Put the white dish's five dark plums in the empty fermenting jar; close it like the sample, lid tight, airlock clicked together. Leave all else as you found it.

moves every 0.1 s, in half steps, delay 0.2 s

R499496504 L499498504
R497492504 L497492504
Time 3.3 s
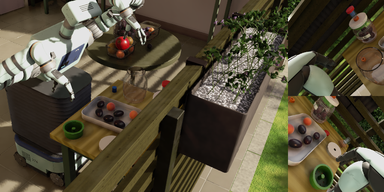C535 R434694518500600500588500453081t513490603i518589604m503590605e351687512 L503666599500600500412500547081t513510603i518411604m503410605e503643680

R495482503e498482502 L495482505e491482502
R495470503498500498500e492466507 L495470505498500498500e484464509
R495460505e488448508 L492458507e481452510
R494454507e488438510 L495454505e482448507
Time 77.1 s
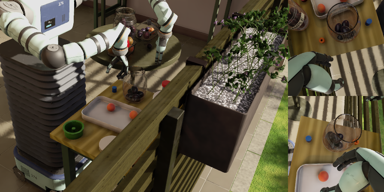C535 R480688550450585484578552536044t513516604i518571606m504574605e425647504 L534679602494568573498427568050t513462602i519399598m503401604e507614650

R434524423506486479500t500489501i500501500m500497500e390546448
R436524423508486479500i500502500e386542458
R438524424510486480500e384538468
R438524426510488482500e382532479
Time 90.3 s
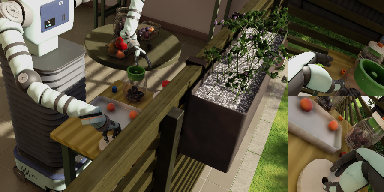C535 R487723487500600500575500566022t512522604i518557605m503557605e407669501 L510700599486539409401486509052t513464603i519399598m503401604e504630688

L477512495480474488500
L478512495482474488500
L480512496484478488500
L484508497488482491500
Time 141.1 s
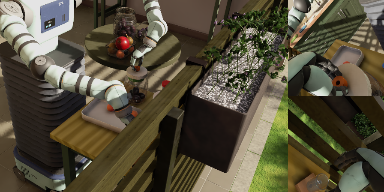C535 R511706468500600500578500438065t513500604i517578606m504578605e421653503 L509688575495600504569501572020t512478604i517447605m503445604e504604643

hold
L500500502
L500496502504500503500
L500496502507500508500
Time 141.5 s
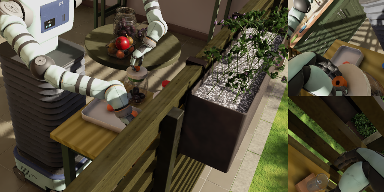C535 R511706468500600500578500438065t513500604i517578606m504578605e421653503 L509688575495600504569501572020t511478604i517447605m503444604e504604643

L500498500508500510500
L500498500508500510500e496510473
L498496502509500508500
L498498502
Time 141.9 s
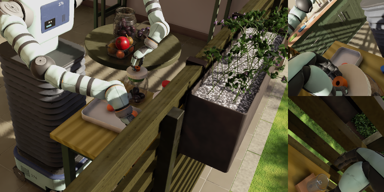C535 R511706468500600500578500438065t513500604i517578606m504578605e421653503 L509688574488599510569501573020t511478604i517447605m503444605e503606639

hold
L498500502t503484495
L498500502
hold
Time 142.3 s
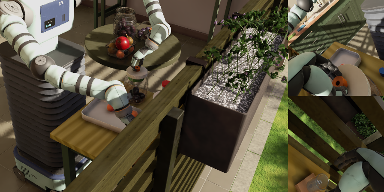C535 R511706468500600500578500438065t513500604i517578606m504578605e421653503 L509689574486598512569501572020t512478604i517447605m503444605e503606637

hold
hold
hold
L499498504t501492499i500505499m500504499
L499500504t499500500i500501500m500501500
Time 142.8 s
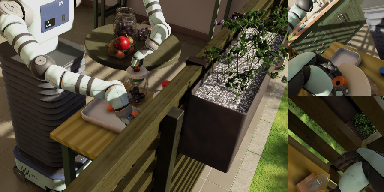C535 R511706468500600500578500438065t513500604i517578606m504578605e421653503 L509689574486598512569501573020t513478604i517447605m503445605e503606637

L498500502t500501500i500499500m500499500
Lt500501500i500498500m500498500
Lt500501500i500498500m500497500
Lt500502500i500497500m500497500
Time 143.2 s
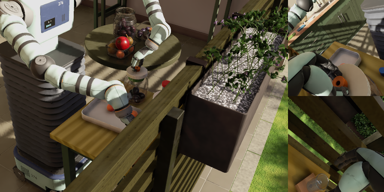C535 R511706468500600500578500438065t513500604i517578606m504578605e421653504 L509689574486598512569501573023t512480604i517446605m503444605e503606637

Lt500504500i500494500m500495501
Lt500503500m500497500
Li500496500m500498500
Lt501500500
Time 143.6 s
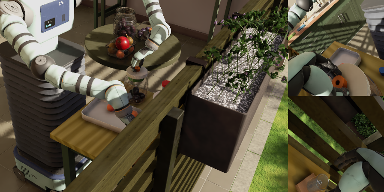C535 R511706468500600500578500438065t513500604i517578606m504578605e421653504 L509689574486598512569501573030t512483604i517441605m503439605e503607637

hold
L497496504496500497500
L497494504492500490500
L499490504487500485500
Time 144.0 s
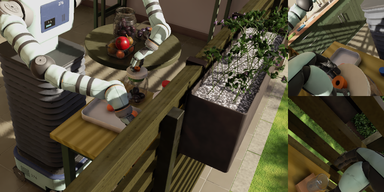C535 R511706468500600500578500438065t513500604i517578606m504578605e421653504 L509689574487599511569501572033t513483604i517438605m503438605e503606638

L499488504487500485500
L499490504488500487500
L500492502492500490500
hold
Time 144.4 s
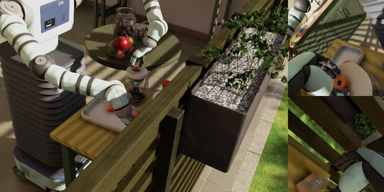C535 R511706468500600500578500438065t513500604i517578606m504578605e421653503 L509688574498600502569500573032t513483604i517438605m503438605e503602643

L498496502498500500500
hold
hold
hold
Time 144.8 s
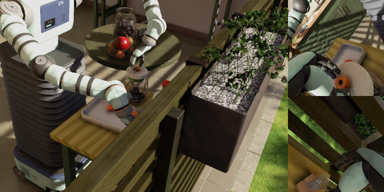C535 R511706468500600500578500438065t513500604i517578606m504578605e422653504 L510687574500600500569500573032t513483604i517438605m503438605e503602644

hold
L498496502
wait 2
Lt500497500i500503500m500502500
Lt500491500i500509500m500508500
Lt500495499i500504499m500502500
Lt501482495i500511497m501505498
Lt500501500i500501500m500504500
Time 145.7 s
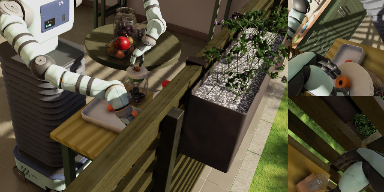C535 R511706468500600500578500438065t513500604i517578606m504578605e421653504 L510687574500600500569500573023t513479604i517443606m503443605e503602644

Lt500502500i500499500m500500501
Lt500497500i500502500m500501500
L500504502t500493499i500504499
L501508504
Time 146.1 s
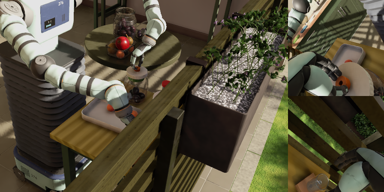C535 R511706468500600500578500438065t513500604i517578606m504578605e421653504 L509687574500600500569500573022t513478604i518444605m503443605e503602644

L503512505m500502500
L504518503t500495499
L505522503i500505499m500503499
L507524506t500494499
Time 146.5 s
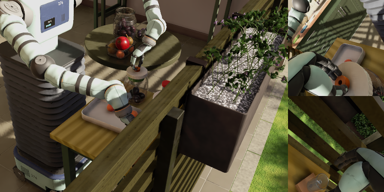C535 R511705468500600500578500438065t513500604i517578606m504578605e422653504 L510688575500600500569501573021t513476604i518443605m503442605e504603644

Lt500492499i499506499
Lt500491498i499507499m500504500
hold
Lt500490497i499509498
